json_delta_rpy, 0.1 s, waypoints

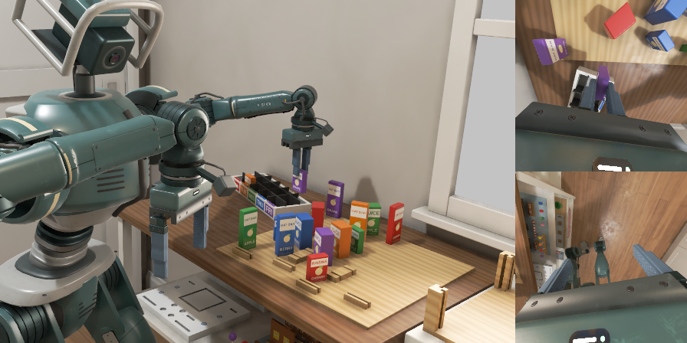R 364 -202 243, 0 0 -100, 0 -100 0, 110. L 288 600 159, 1 0 -100, -56 -83 -1, 18. Base. Camera 798 -959 647, -36 88 -29, 92 39 4

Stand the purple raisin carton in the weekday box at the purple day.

{"right": {"position": {"x": 0.0, "y": 0.0, "z": -0.1}}, "left": {"position": {"x": -28.6, "y": 8.3, "z": -7.6}, "rotation": {"roll": -0.2, "pitch": 0.3, "yaw": -3.4}, "grip": 0.15}, "base": {"forward": -0.4, "left": 0.3, "turn_left": 0.0}}
